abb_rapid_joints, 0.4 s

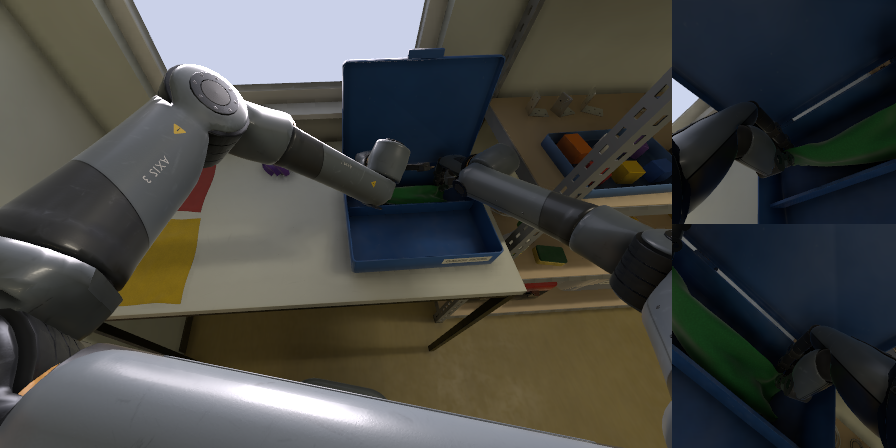R joints 56 41 -77 62 61 -26 25, 728 -193 845, 4 2 -100, 93 36 4, 0, tips 16 38 122, 24 53 125, 6 52 123, -13 54 121. L joints 87 22 -116 76 53 -59 119, 665 9 887, 3 2 -100, -93 -37 -4, 0, tips 16 -35 123, 24 -51 125, 6 -51 124, -13 -48 121. Torso joints 736. Base. Head 10 56. Camera 121 12 1478, 55 10 -83, 17 -99 0
T_ROB_R: MoveAbsJ [56.1,40.8,-77.1,62.3,61.1,-26.3,24.7], vmax, fine, tool0;
T_ROB_R: g_MoveTo 0.0;
T_ROB_R: Set_thumb [16.3,38.5,121.8];
T_ROB_R: Set_index [24.0,52.7,124.6];
T_ROB_R: Set_middle [5.6,52.5,123.1];
T_ROB_R: Set_ring [-13.2,54.4,121.2];
T_ROB_L: MoveAbsJ [86.7,21.6,-115.5,76.0,52.5,-58.7,119.2], vmax, fine, tool0;
T_ROB_L: g_MoveTo 0.0;
T_ROB_L: Set_thumb [16.0,-35.0,123.4];
T_ROB_L: Set_index [23.8,-50.6,124.9];
T_ROB_L: Set_middle [5.6,-51.3,124.2];
T_ROB_L: Set_ring [-12.6,-47.9,121.3];
Set_torso [735.7];
Set_base [0.0,0.0,0.0];
Set_head [9.9,56.0];

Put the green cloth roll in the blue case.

T_ROB_R: MoveAbsJ [56.1,40.7,-77.1,62.0,61.3,-26.3,24.6], vmax, fine, tool0;
T_ROB_R: g_MoveTo 25.6;
T_ROB_R: Set_thumb [16.9,27.1,123.3];
T_ROB_R: Set_index [25.5,66.8,124.1];
T_ROB_R: Set_middle [5.6,72.5,124.3];
T_ROB_R: Set_ring [-14.7,66.5,120.6];
T_ROB_L: MoveAbsJ [86.6,21.6,-115.5,75.9,52.6,-58.6,119.1], vmax, fine, tool0;
T_ROB_L: Set_thumb [20.2,-61.0,112.1];
T_ROB_L: Set_index [22.8,-35.2,117.7];
T_ROB_L: Set_middle [5.6,-44.2,120.3];
T_ROB_L: Set_ring [-12.6,-48.1,121.3];
Set_base [0.1,0.0,0.0];
